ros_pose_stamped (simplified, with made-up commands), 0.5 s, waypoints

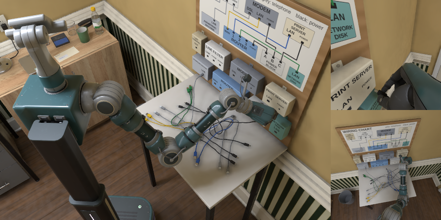R 190 -785 261, 42 -51 -75, -62 -77 17, 1, tips 18 35 124, 16 56 126, 6 45 63, -11 43 56, -22 42 51. Base. Camera -626 -485 1248, 64 11 -76, 8 -99 -8
pose: {position: {x: 0.1895, y: -0.7853, z: 0.2608}, orientation: {x: 0.892, y: -0.283, z: 0.297, w: 0.191}}
gripper: {position: 0.0007}
thumb: {thumb_x: 0.0175, thumb_y: 0.0350, thumb_z: 0.1242}
index: {index_x: 0.0160, index_y: 0.0564, index_z: 0.1255}
middle: {middle_x: 0.0064, middle_y: 0.0449, middle_z: 0.0627}
ring: {ring_x: -0.0105, ring_y: 0.0432, ring_z: 0.0558}
little: {little_x: -0.0221, little_y: 0.0419, little_z: 0.0510}
base: {forward: 0.0000, left: 0.0000, turn_left: 0.000}

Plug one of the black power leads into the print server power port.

pose: {position: {x: 0.2023, y: -0.7995, z: 0.2595}, orientation: {x: 0.902, y: -0.286, z: 0.273, w: 0.175}}
gripper: {position: 0.0000}
thumb: {thumb_x: 0.0173, thumb_y: 0.0437, thumb_z: 0.1220}
index: {index_x: 0.0175, index_y: 0.0472, index_z: 0.1225}
ring: {ring_x: -0.0103, ring_y: 0.0431, ring_z: 0.0555}
little: {little_x: -0.0214, little_y: 0.0411, little_z: 0.0513}
